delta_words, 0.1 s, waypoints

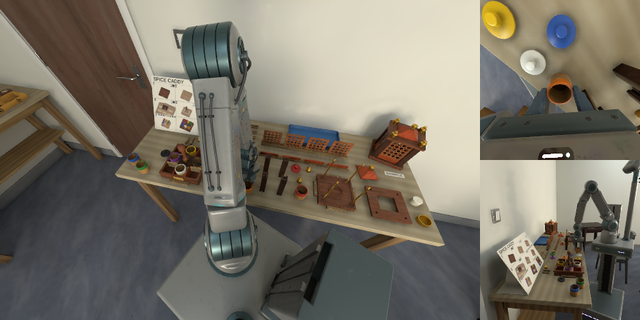R 32 693 398, 6 99 -8, 77 0 63, 51. Base. Head -55 52. Camera 743, 0 79 62, 100 0 0

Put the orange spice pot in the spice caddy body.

R left 10 up 63 away 3 tipaway 0 close 10 B500500501 E503500
